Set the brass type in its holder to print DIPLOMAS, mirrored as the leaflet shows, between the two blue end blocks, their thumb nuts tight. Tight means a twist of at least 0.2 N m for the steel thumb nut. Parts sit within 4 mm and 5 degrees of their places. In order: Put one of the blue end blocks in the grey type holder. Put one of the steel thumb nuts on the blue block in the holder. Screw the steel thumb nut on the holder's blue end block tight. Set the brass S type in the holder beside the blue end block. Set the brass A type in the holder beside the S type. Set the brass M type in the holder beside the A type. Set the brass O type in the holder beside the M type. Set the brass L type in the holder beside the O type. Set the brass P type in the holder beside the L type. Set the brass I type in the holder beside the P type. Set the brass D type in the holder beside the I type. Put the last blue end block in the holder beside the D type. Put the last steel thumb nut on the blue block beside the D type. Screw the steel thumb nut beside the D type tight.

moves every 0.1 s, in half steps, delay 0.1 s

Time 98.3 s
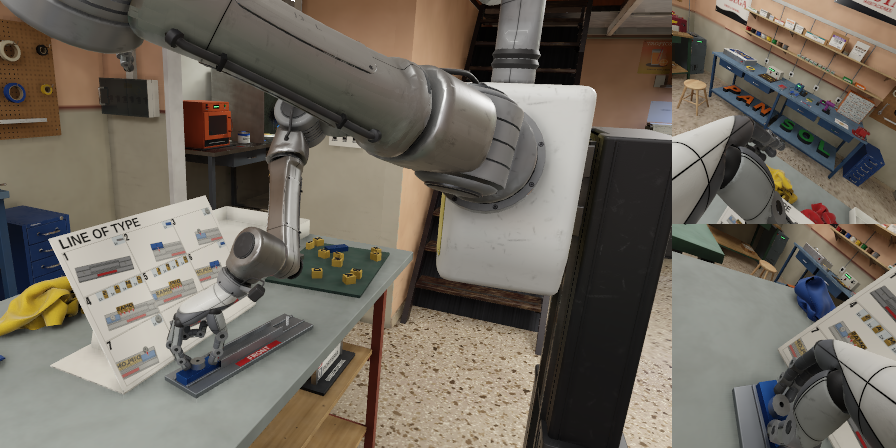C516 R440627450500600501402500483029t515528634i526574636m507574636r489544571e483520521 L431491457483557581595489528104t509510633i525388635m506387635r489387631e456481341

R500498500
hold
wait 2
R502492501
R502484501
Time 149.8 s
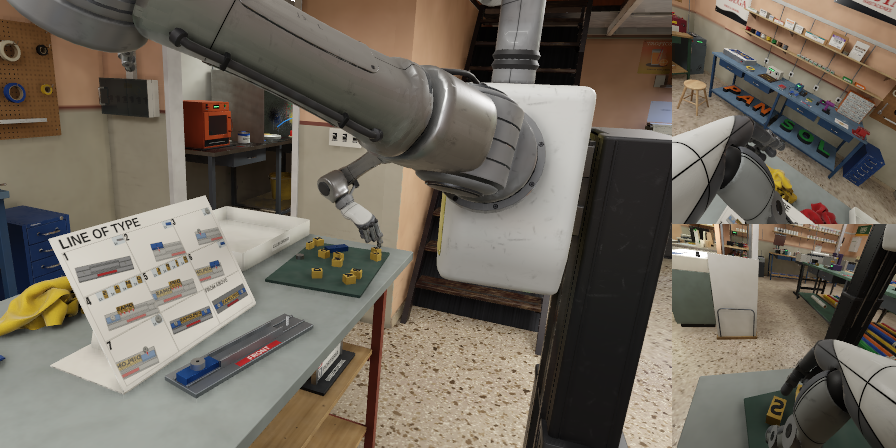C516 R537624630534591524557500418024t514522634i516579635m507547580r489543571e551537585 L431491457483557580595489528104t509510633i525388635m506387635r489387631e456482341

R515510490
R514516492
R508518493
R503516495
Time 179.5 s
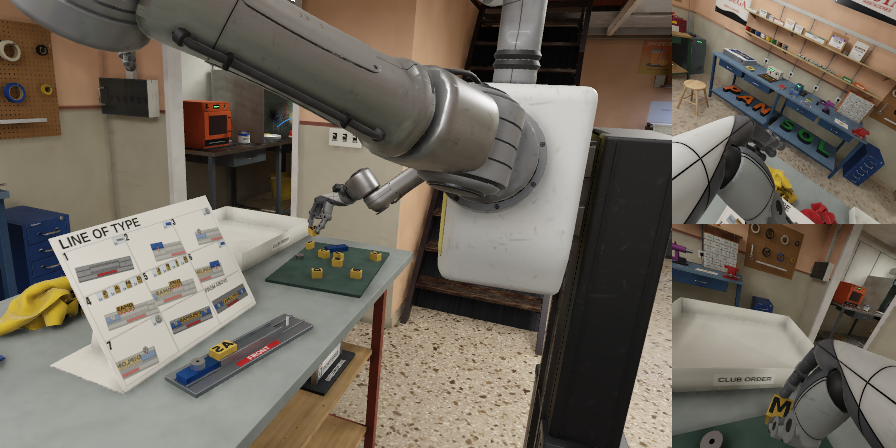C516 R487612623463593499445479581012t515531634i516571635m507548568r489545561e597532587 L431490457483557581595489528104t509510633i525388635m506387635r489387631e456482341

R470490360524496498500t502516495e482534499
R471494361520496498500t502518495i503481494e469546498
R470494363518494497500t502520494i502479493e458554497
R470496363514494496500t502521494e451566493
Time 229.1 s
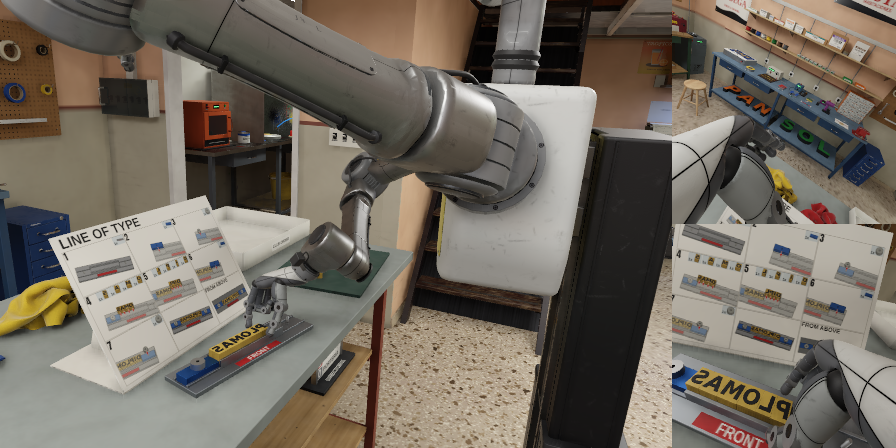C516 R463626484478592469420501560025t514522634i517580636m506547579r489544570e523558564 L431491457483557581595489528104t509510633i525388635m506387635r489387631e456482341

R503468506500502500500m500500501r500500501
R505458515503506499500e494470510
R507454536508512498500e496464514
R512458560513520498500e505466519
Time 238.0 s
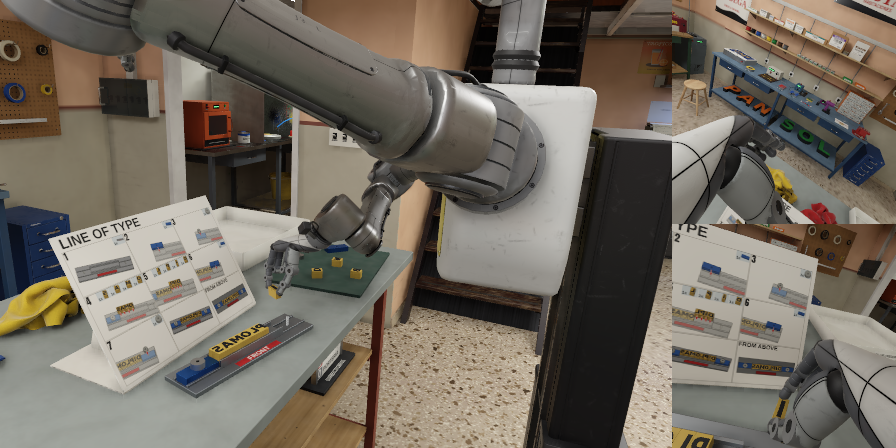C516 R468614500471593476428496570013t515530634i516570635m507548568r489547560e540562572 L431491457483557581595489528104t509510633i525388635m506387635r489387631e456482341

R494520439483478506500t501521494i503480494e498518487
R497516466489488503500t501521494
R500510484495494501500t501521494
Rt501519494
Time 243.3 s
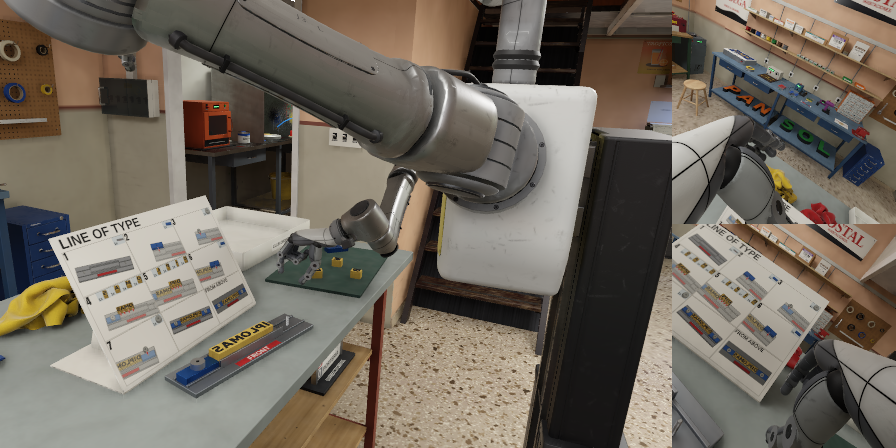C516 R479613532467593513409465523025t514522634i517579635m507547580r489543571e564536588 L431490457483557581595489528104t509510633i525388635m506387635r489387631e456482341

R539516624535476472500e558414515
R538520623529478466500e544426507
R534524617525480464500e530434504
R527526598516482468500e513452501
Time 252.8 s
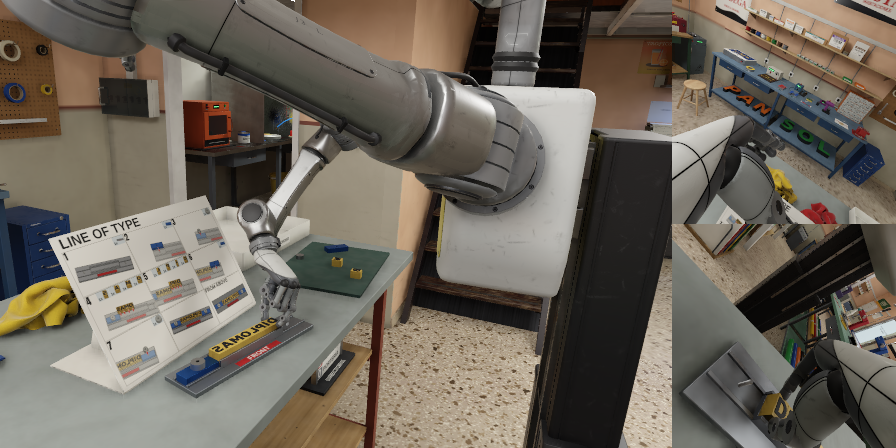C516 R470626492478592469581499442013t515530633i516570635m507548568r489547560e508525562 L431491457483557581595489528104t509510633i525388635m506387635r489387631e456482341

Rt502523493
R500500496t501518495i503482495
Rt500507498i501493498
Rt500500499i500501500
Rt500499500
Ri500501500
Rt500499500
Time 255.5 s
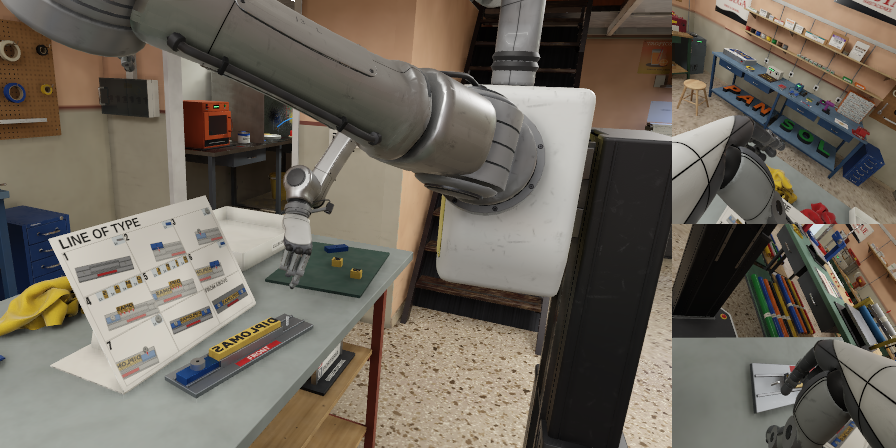C516 R479613524475597505509507401025t514522634i516579635m507547580r489544572e541503582 L431490457483557581595489528104t509510633i525388635m506387635r489387631e456482341

R526496575501558510500
R526498575498556511500
R525498577497556512500
R525498577494556515500
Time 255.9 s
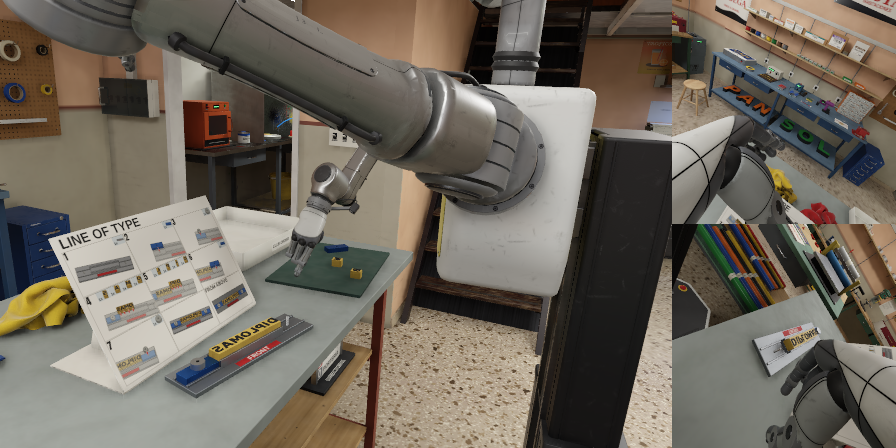C516 R483612541474595516467506406025t514522634i516579635m507547580r489544572e562505588 L431490457483557581595489528104t509510633i525388635m506387635r489387631e456482341

R525498577493556517500
R524500571494550515500
R521500560492544514500
R517500554492540514500
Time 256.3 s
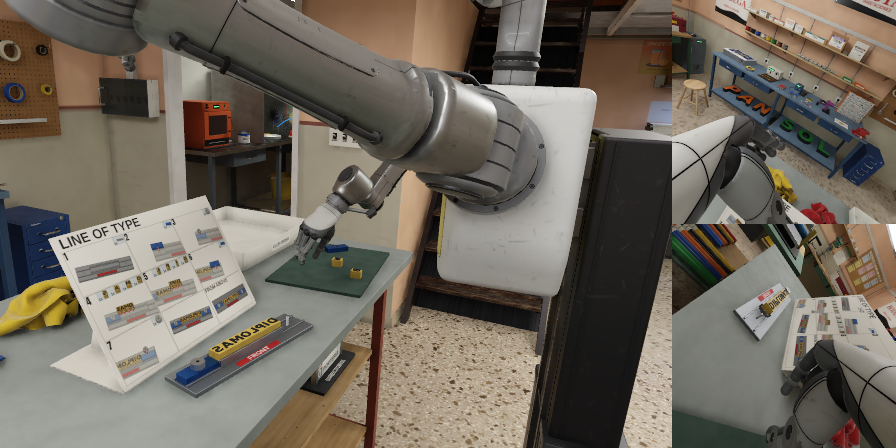C516 R488612557472594521433497425025t514522634i516579635m507547580r489544572e584514590 L431490457483557581595489528104t509510633i525388635m506387635r489387631e456482341

R516500553492538514500
R516500553490536513500
R517502554488538514500
R520504562486544517500
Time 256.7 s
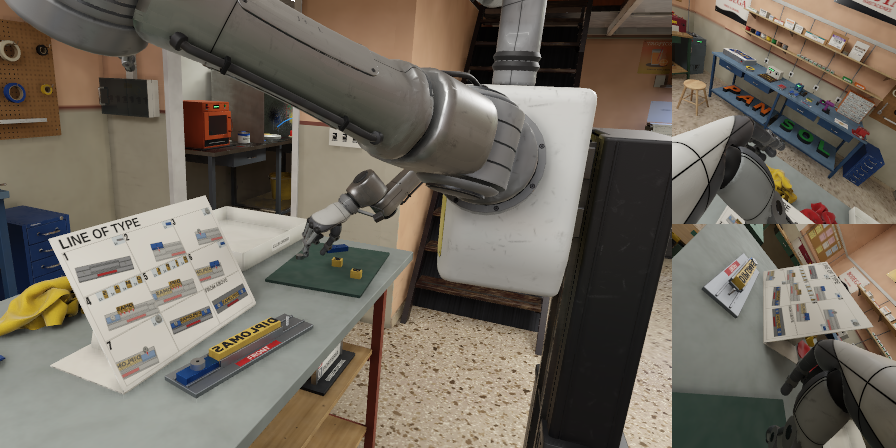C516 R491613569471593522416486447025t514522634i516579635m507547580r489544572e600525587 L431491457483557581595489528104t509510633i525388635m506387635r489387631e456482341

R523504573483552518500
R526504579478556518500
R526506584476556518500
R526508584472556516500
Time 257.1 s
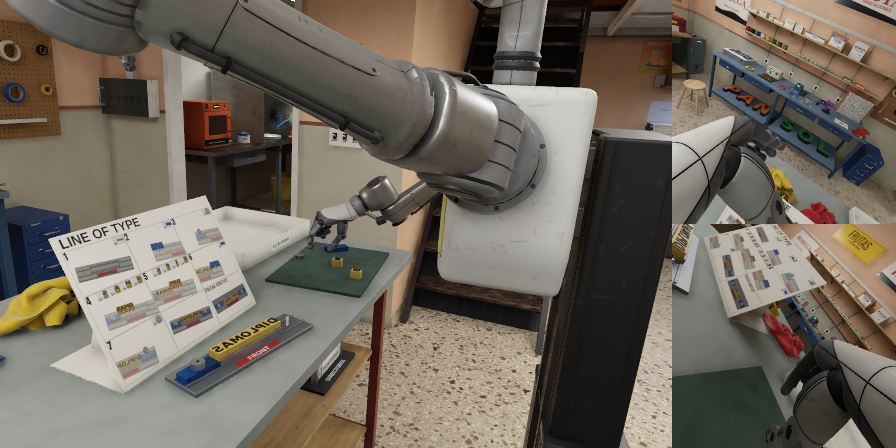C516 R495613585468593519406471484025t514522634i516579635m507547580r489544572e615540581 L431490457483557581595489528104t509510633i525388635m506387635r489387631e456482341

R527508582470554515500
R526506579469554514500e523544476
R526508579468554512500
R523508580466552511500
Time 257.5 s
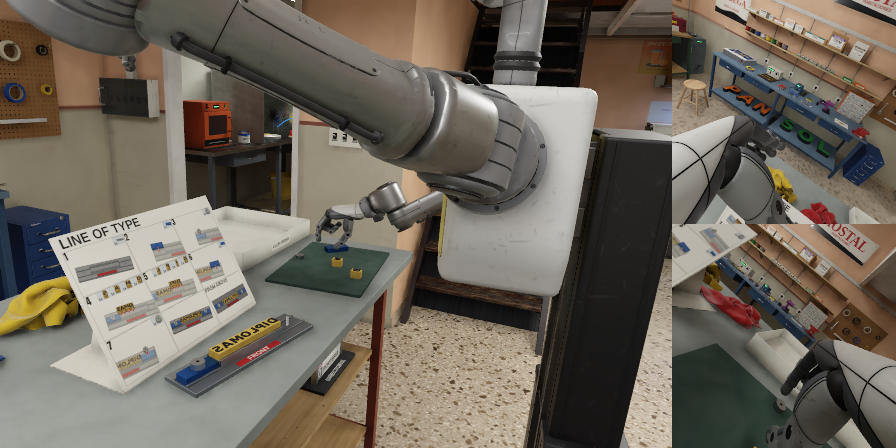C516 R500615602465593510411464529025t514522634i516579635m507547580r489544572e621548576 L431490457483557581595489528104t509510633i525388635m506387635r489387631e456482341

R525510581465552510500
R523508580462552506500
R524510578461550503500
R523510576460548502500
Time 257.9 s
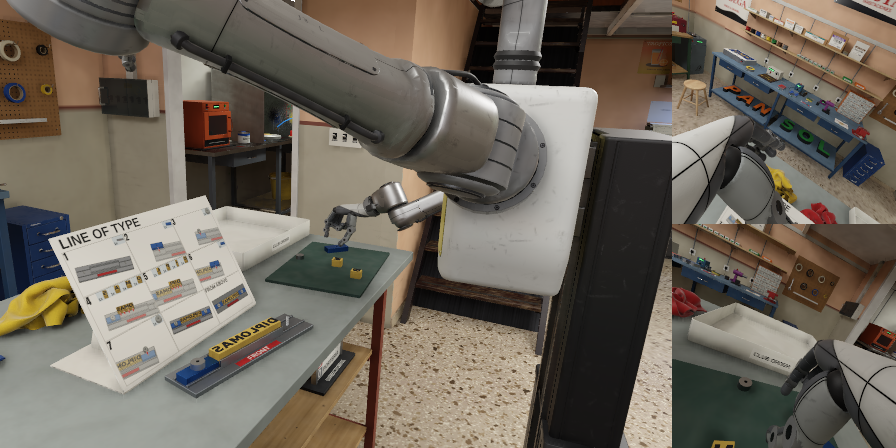C516 R505618619462593498431473567025t514522634i516579635m507547580r489544572e619547577 L431490457483557581595489528104t509510633i525388635m506387635r489387631e456482341

R522514570461546500500
R517514558466538499500
R514514545474528497500
R510512527486516496500
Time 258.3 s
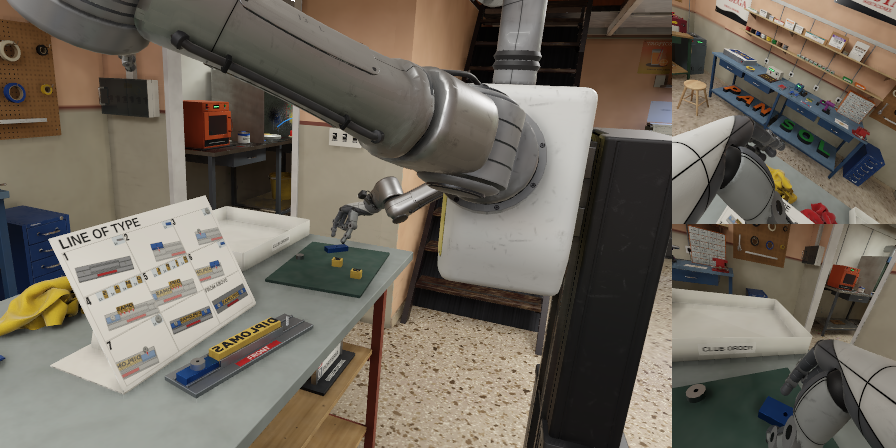C516 R509621633460590484454495589025t514522634i516579635m507547580r489544572e612539582 L431491457483557580595489528104t509510633i525388635m506387635r489387631e456482341

R506508510494508499500
R502504501
hold
hold
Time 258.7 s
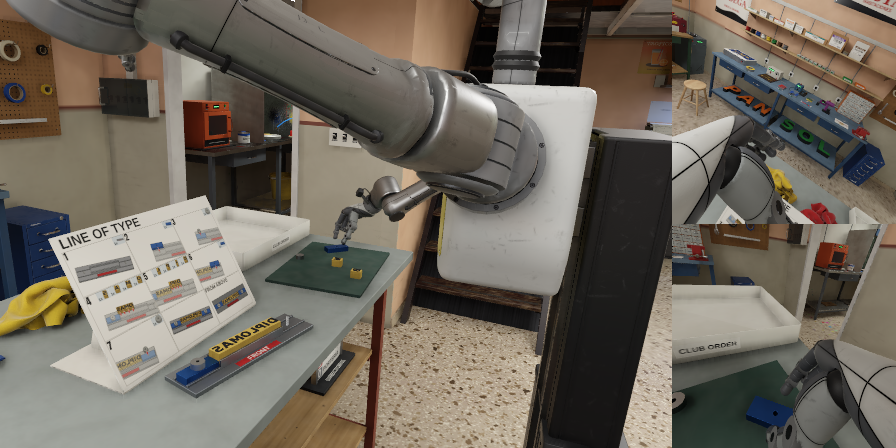C516 R509623635459589481459501591025t514522634i516579635m507547580r489544572e610539583 L431490457483557581595489528104t509510633i525388635m506387635r489387631e456482341

R502496497
hold
R501498498
R498500499
R496502500
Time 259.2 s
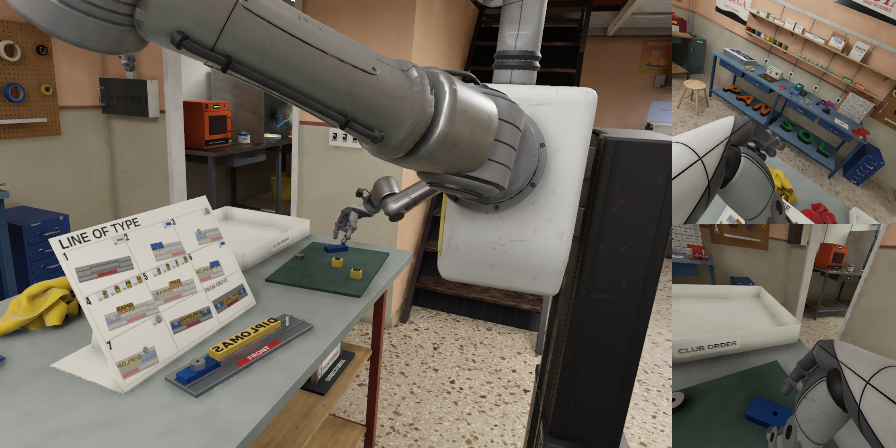C516 R509624636460590482459500591025t514522634i516579635m507547580r489544572e610540583 L431490457483557581595489528104t509510633i525388635m506387635r489387631e456482341

R491508499
R491514499
R495520497
R499522497
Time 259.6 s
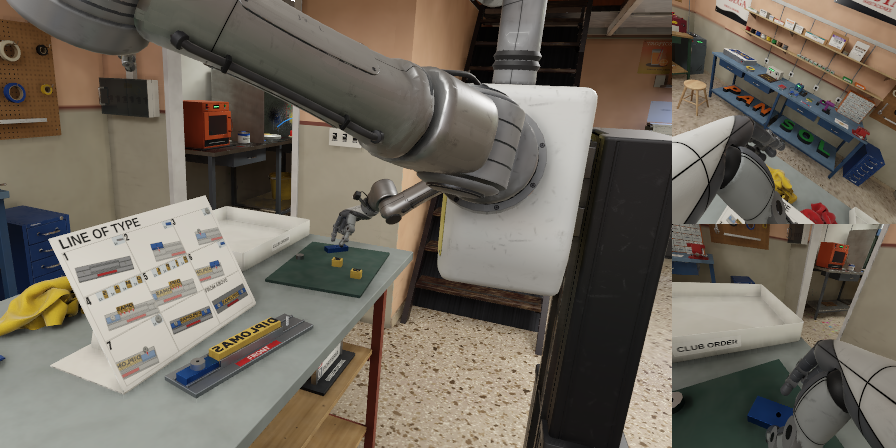C516 R507627636460590481459500591025t514522634i516579635m507547580r489544572e608543582 L431491457483557580595489528104t509510633i525388635m506387635r489387631e456482341

R501518498
R502512497e491512499
R501504498e493504500
R501500498e496502500
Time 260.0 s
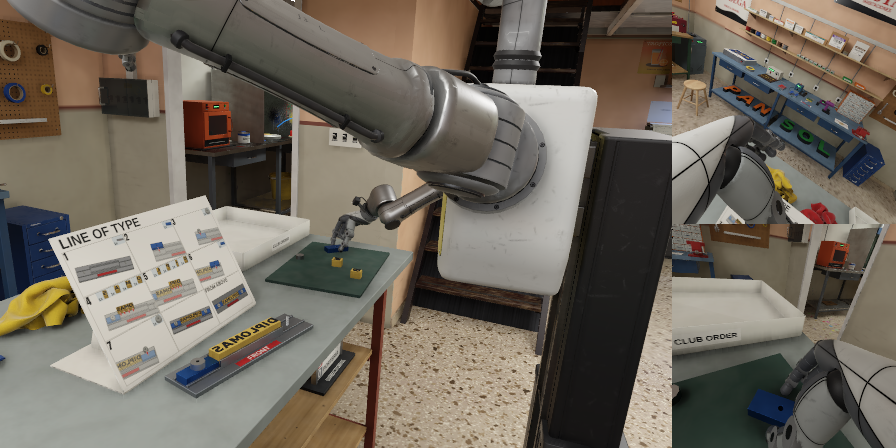C516 R507630636460590482459500591025t514522634i516579635m507547580r489544572e607546582 L431490457483557581595489528104t509510633i525388635m506387635r489387631e456482341

Re495502501
hold
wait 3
R502496497
R501496494
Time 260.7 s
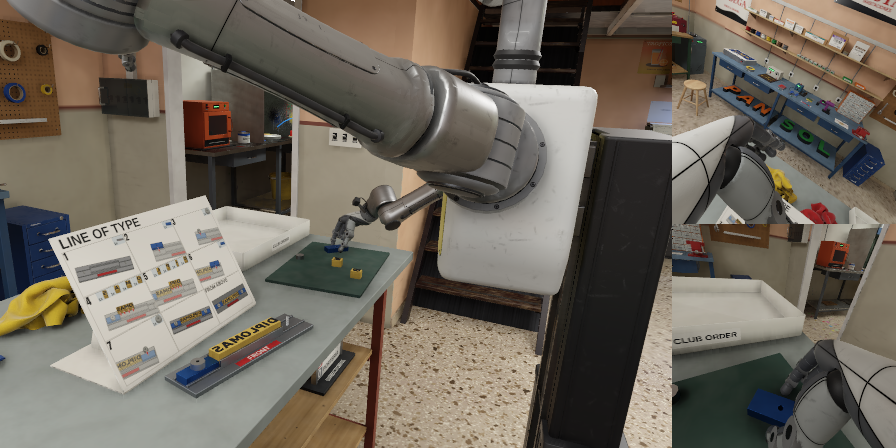C516 R507630636460590482459500591025t514522634i516579635m507547580r489544572e607546582 L431490457483557580595489528104t509510633i525388635m506387635r489387631e456482341

hold
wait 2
R501496498t500502500i500498500
Rt501506500i500494500
Rt501509501i500491501
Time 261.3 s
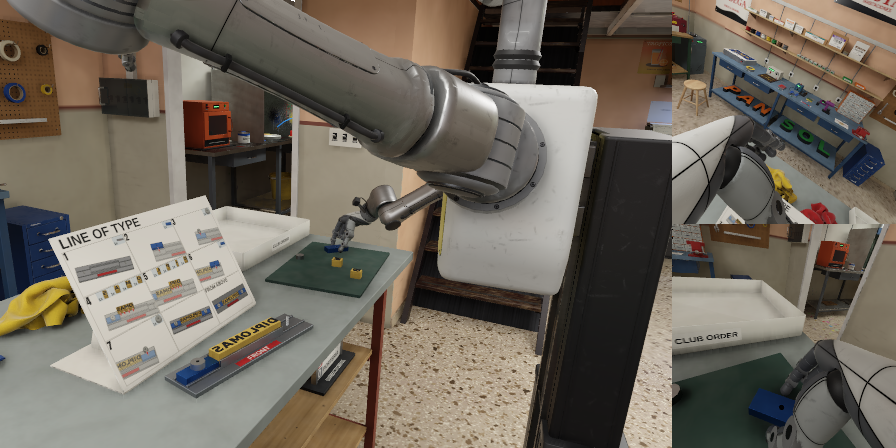C516 R507630636460590482459500591023t514523634i516578635m507547580r489544572e607546582 L431490457483557580595489528104t509510633i525388635m506387635r489387631e456482341

Rt500502500i500497500
Rt501514497i502486496m500500498r500500498
Rt502525492i504475491m500500496r500500497
Rt503533488i505469487r500500497
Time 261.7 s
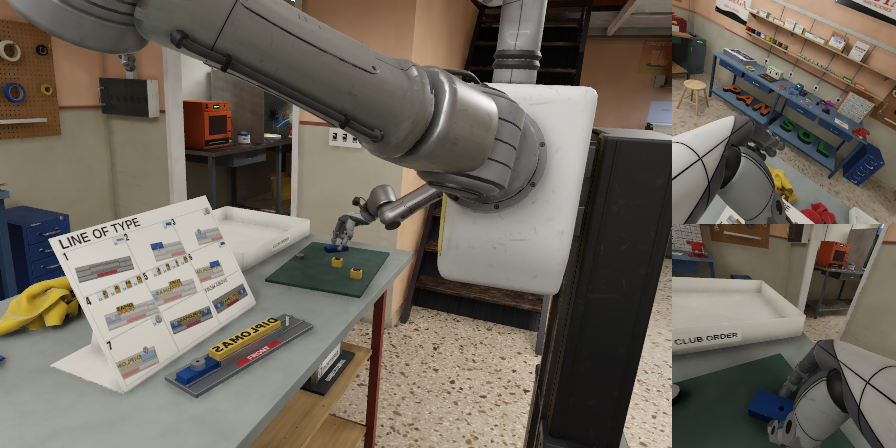C516 R507630636460590482459500591013t515529634i517571635m507547579r489544570e607546582 L431491457483557580595489528104t509510633i525388635m506387635r489387631e456482341

Rt503532487m500500497r500500497
R502492497t504533487i505469487m500500497r500500497
R502484497t503532487m500500497r500500497
R500470496t503531488i505470488m500500497r500500497
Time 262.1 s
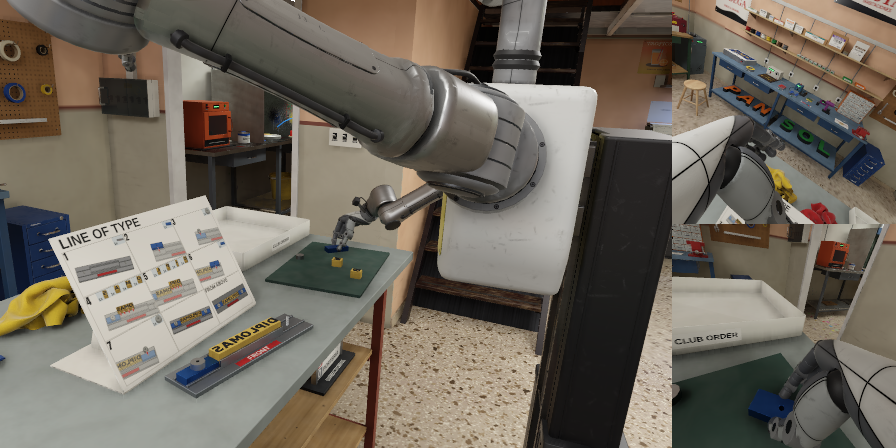C516 R507630636460590482459500591012t515531634i516570635m507547574r489544566e607545582 L431491457483557580595489528104t509510633i525388635m506387635r489387631e456482341

R500454493503500499500t502528490i505472490m500500497r500501497
R495446476508500498500t502525491i502474490m500500497r500501497
R490444453515498497500t502527491i498473489m500500497r500501497
R485454422525496496500t503525491i503474490m500500497r500501498
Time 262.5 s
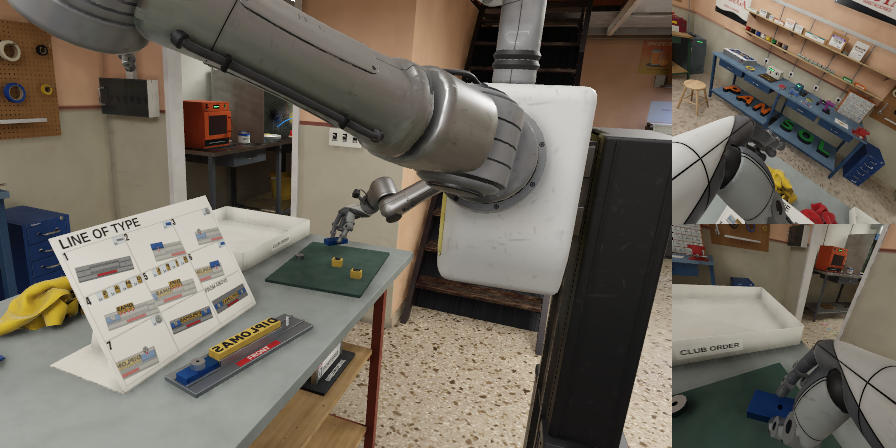C516 R506621633461591485459497591012t515531634i516571635m507547571r489545563e612540582 L431491457483557580595489528104t509510633i525388635m506387635r489387631e456482341

R477464395535496495500t502523493i504477492m500501498r500501498e528540479
R472474376539494492500t502521493i503479493r500501499e514552480
R468480364537492491500t502520494i502480493e496560484
R467486361533490491500t502520494e480564486
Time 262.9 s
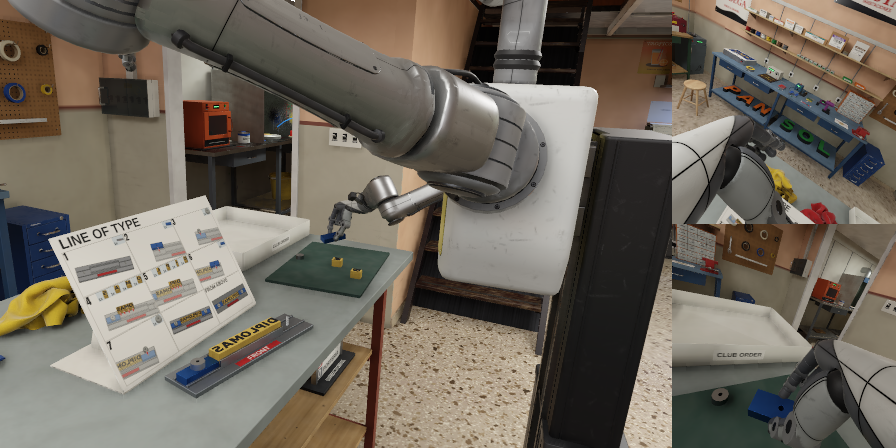C516 R502614612465593508456476586013t515531634i516571635m507548568r489546560e616549578 L431490457483557581595489528104t509510633i525388635m506387635r489387631e456482341

R465488360527490493500t502519494i503481494e468566488
R467492361521488491500t502520494e456566488
R467494361514486492500t502520494e448568486
R466496363508486491500t502521493i504479493e443572483
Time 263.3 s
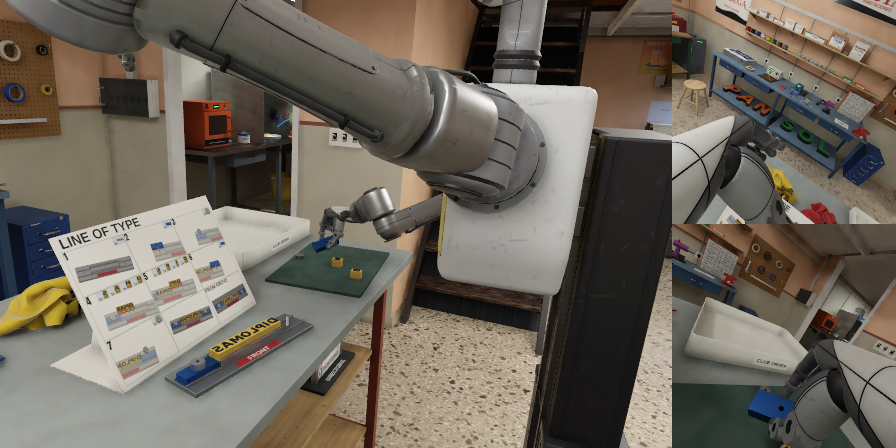C516 R496612584469592523448463577013t515530634i516571635m507548568r489546560e608563575 L431491457483557580595489528104t509510633i525388635m506387635r489387631e456482341

R468498364501486491500t502521493e436572479
R468500364493484492500t502522493e432566477
R468502364488482493500t502523493i503477492e431564472
R467504368482482494500t502524492e433560468
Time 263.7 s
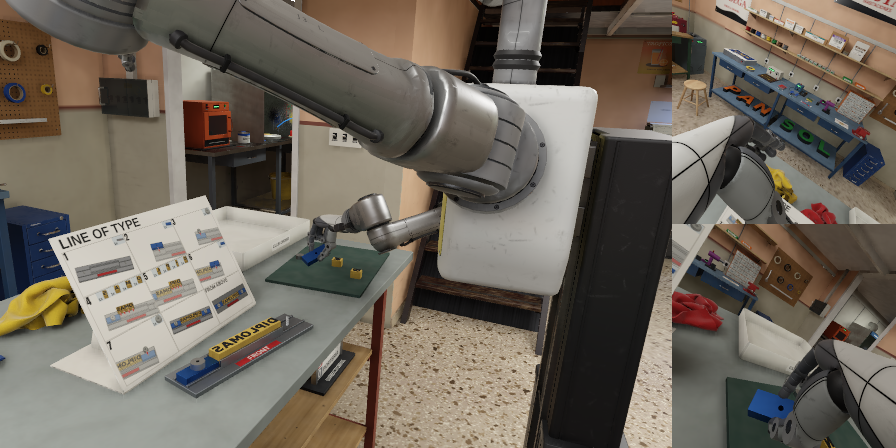C516 R489612556472594520439466571013t515530634i518571635m507548568r489546560e596578569 L431491457483557580595489528104t509510633i525388635m506387635r489387631e456482341

R469508369475480495500t502524492e437556466
R469510369470480496500t502524492e444550465
R470512372464478498500t502524493e452544463
R471514377461478500500t502523493e465538464
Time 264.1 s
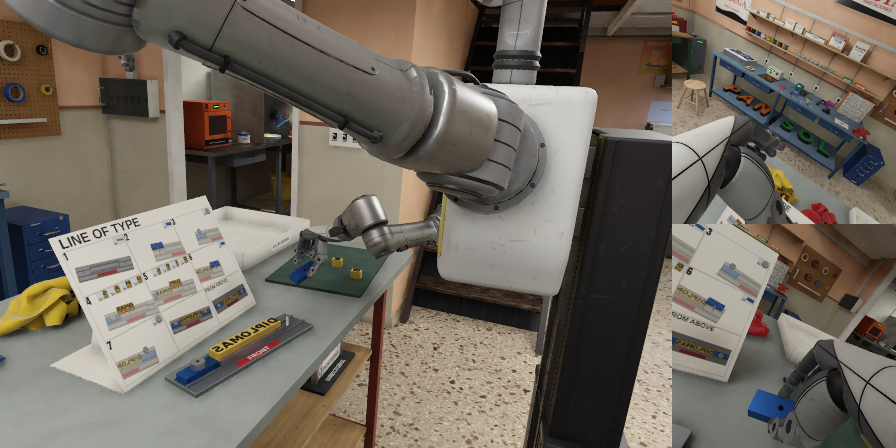C516 R483614528473596500429480567013t515530634i517570635m507548568r489546560e584589561 L431490457483557580595489528104t509510633i525388635m506387635r489387631e456482341

R474520388457480503500t502523493e478534466
R479526407461484503500t502522493i502478493e491526472
R486530432470488504500t502522493i502479493e501520478
R492528458480492502500t502521493
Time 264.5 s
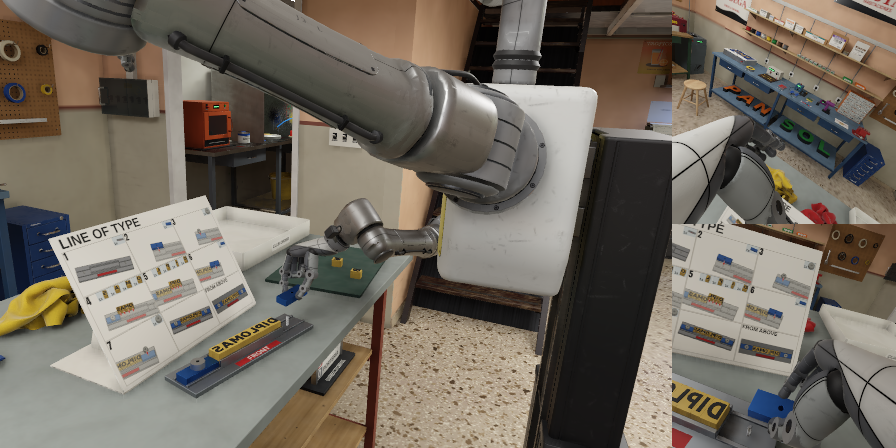C516 R478618506474592471421497561013t515530634i516571635m507548568r489546560e582595555 L431490457483557581595489528104t509510633i525388635m506387635r489387631e456482341

R498522480490496501500t502520494i503481494
R501514494t502518494i503482494
Rt501518495
Rt501518495
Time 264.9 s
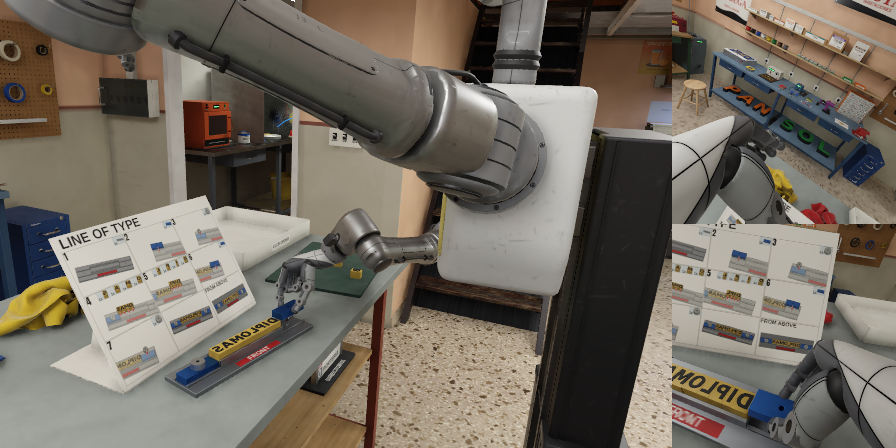C516 R477622502474590464419500559013t515530634i516571635m507548568r489546560e583596554 L431491457483557581595489528104t509510633i525388635m506387635r489387631e456482341

Rt501519494i503481494
Rt501520494
Rt502521494
Rt502521494i504480494
R502500501t502521494
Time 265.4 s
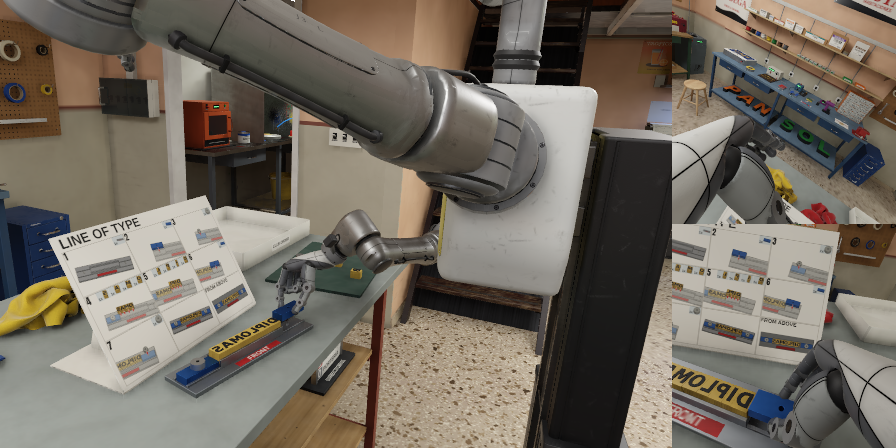C516 R477623502474590464419500559013t515530634i517571635m507548568r489546560e583596554 L431491457483557581595489528104t509510633i525388635m506387635r489387631e456482341

Rt501520494
Rt502520494i502480493
Rt501519494
Rt502519494
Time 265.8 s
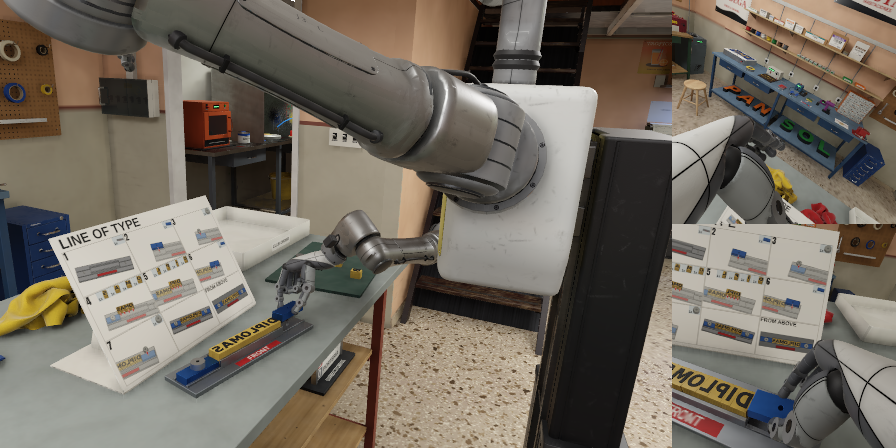C516 R477623502474590464419500559013t515530634i517571635m507548568r489546560e583596554 L431491457483557581595489528104t509510633i525388635m506387635r489387631e456482341

Rt502519494i502481494
R501500498499502502500t502520494
R500504500499504502500t502521494
R500508500502504501500t502520494
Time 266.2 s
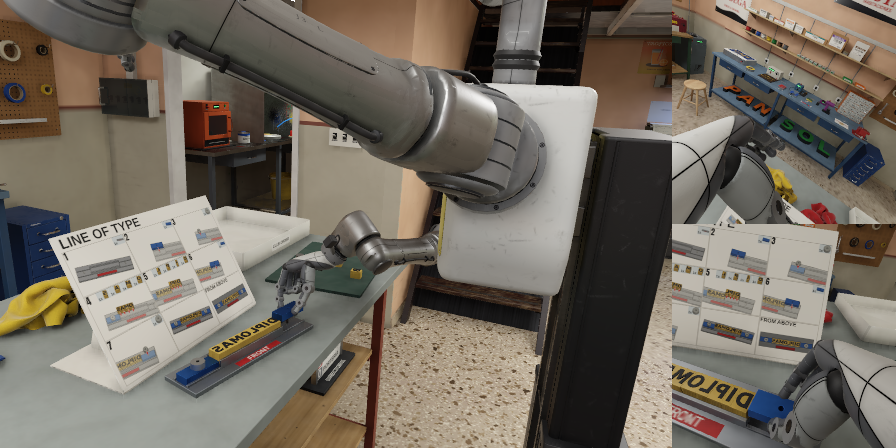C516 R477623502473589464420500560013t515530634i517571635m507548568r489546560e584597553 L431491457483557581595489528104t509510633i525388635m506387635r489387631e456482341

R501510498502504501500t502520494
R503508499t502519494
R503506499t502519494i503482494
Rt502519494
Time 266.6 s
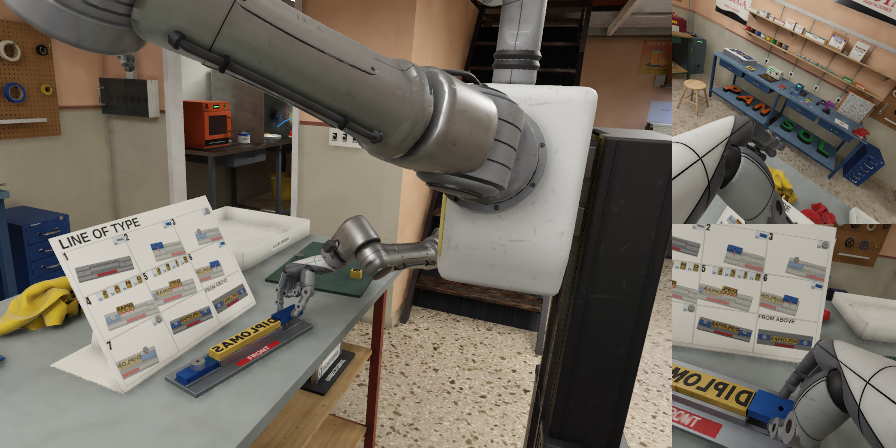C516 R477625502472590465421499561013t515530634i517571635m507548568r489546560e584598551 L431491457483557581595489528104t509510633i525388635m506387635r489387631e456482341

Rt502519494
Rt501520494i502481494
Rt502521494i503480493
Rt502521493i503480493
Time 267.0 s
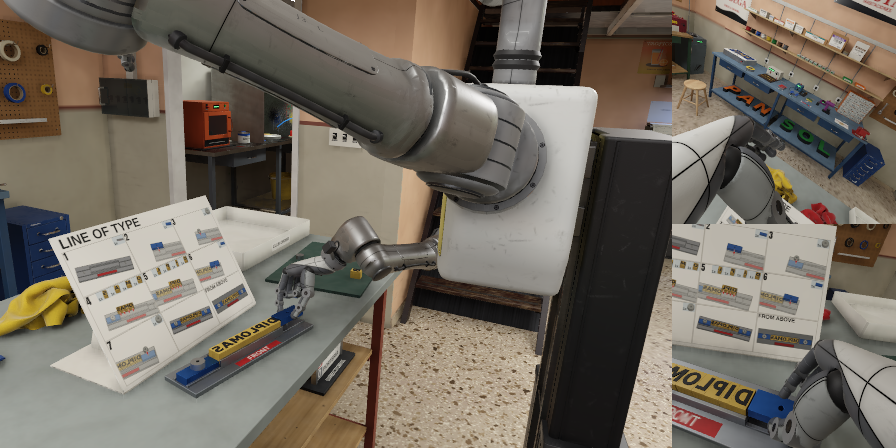C516 R477626502472590465421499561013t515530634i517571635m507548568r489546560e584598551 L431491457483557581595489528104t509510633i525388635m506387635r489387631e456482341

R503502499t502520494
R503508499t502521493
R503514499t502522493i502479493
R503516499500498500500t502522493
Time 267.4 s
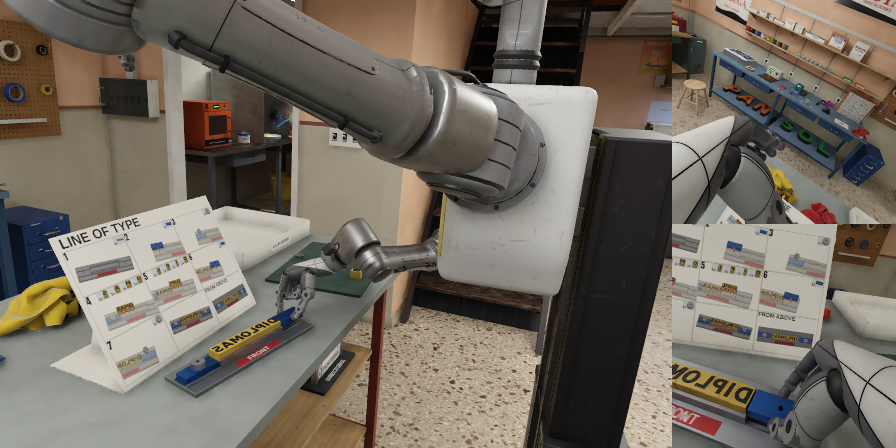C516 R477627502472590465421499561013t515530634i517570635m507548568r489546560e585598551 L431491457483557581595489528104t509510633i525388635m506387635r489387631e456482341

R502514501t502522493
R502512501t502521493i503480493
Rt502520494
Rt501520494i503481494
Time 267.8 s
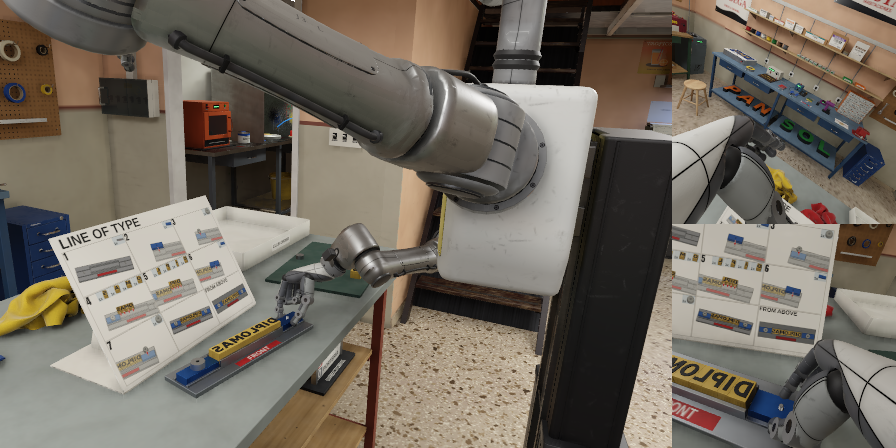C516 R477630502473590465420499561013t515530634i516571635m507548568r489546560e586598550 L431491457483557581595489528104t509510633i525388635m506387635r489387631e456482341

Rt501520494
Rt501519494
Rt501515496i503485496
Rt500505499i501495499
Rt500499500i499500500
Ri499501500
Rt500499500
Ri500501500
Rt499497500i500503500
Rt499495500i500505500m500499503r500499503
Rt499495500m500499507r500499506
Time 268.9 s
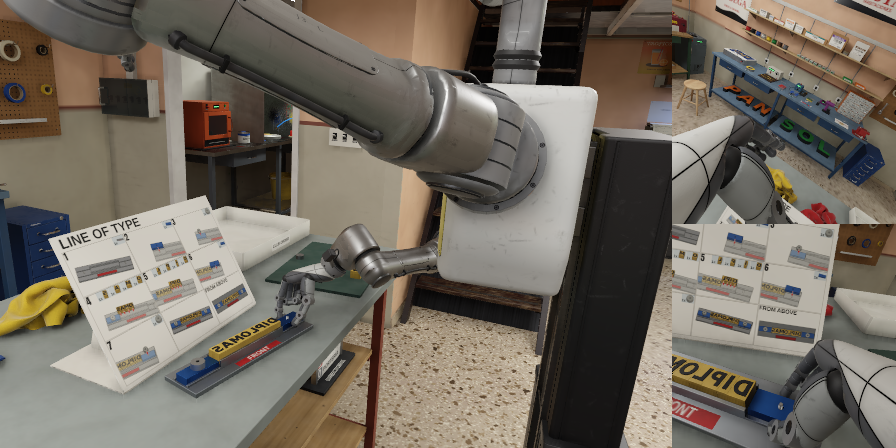C516 R477630502473590465421500561018t515527634i516575636m507548568r489546560e586598550 L431491457483557581595489528104t509510633i525388635m506387635r489387631e456482341

Rm500498508r500499506
Rt500499500m499500507r500499506
R501488498m499500505r500499505
R501476498i500499500r500499504
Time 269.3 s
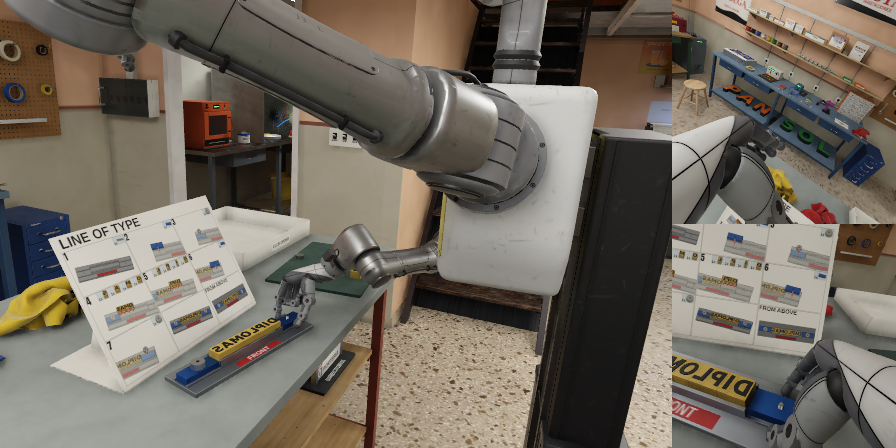C516 R477630502473590465421500561023t514523634i516578636m507547577r489544568e586598550 L431491457483557581595489528104t509510633i525388635m506387635r489387631e456482341

R503460499m500500502e482490515
R502452501e478488518
R500456500e479490513
R503468499
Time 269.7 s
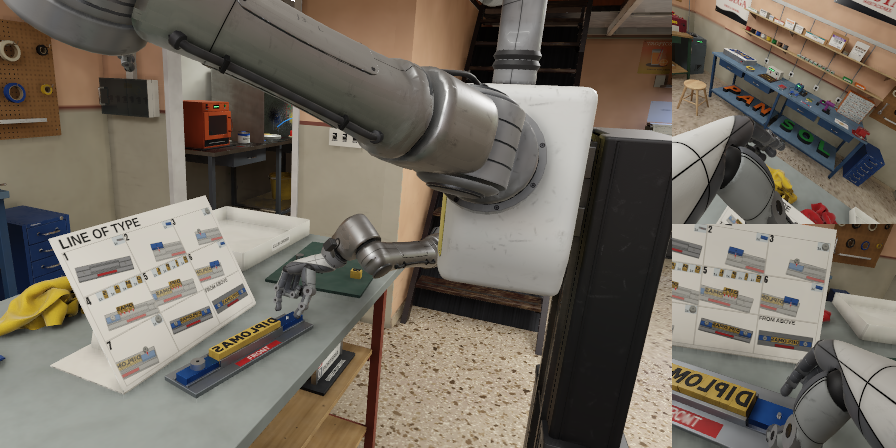C516 R477622502473590465421499561023t514523634i516578636m507546580r489544571e583597553 L431491457483557581595489528104t509510633i525388635m506387635r489387631e456482341

R503484499
hold
hold
Ri500502500m500500501
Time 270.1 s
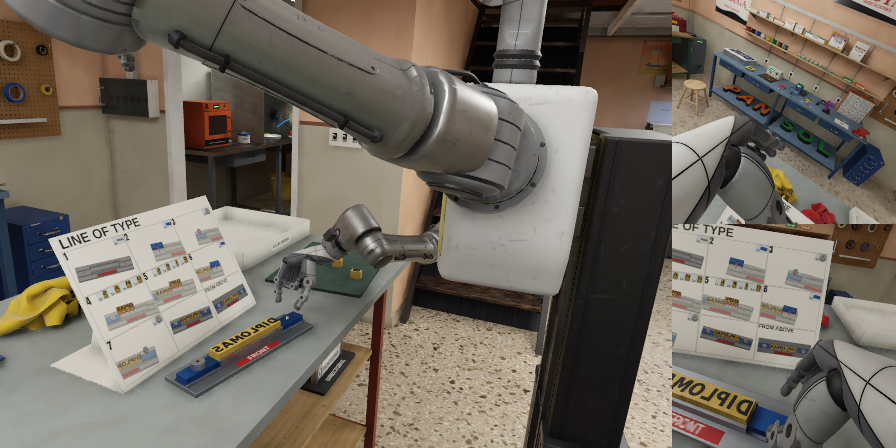C516 R477619502473590465421500561023t514523634i516578636m507546580r489544571e582596553 L431491457483557581595489528104t509510633i525388635m506387635r489387631e456482341

Rt499493502i501510502m499501511
Rt497481502i503521502m498515537
Rt496473500i507527499m498539550
Rt496475497i506521497m499560540
Ri506513497m502544517
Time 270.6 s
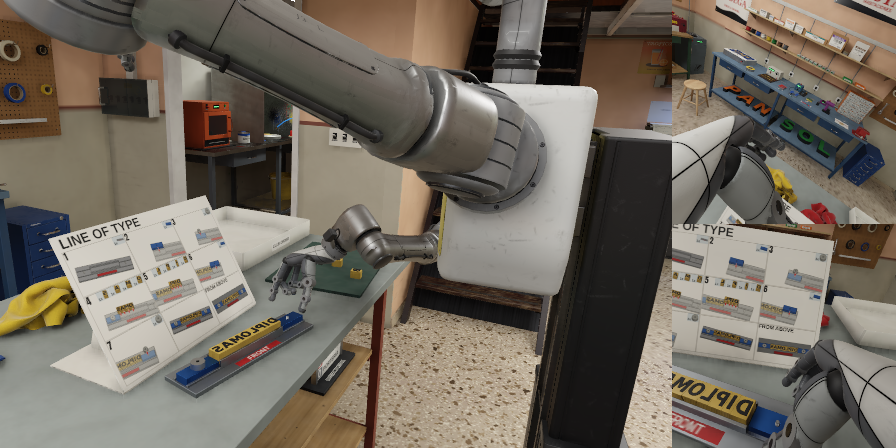C516 R477619502473590465421500561071t510501636i521603637m504572627r489544571e582596553 L431491457483557581595489528104t509510633i525388635m506387635r489387631e456482341

Rm502526502
Rm502512500
hold
hold
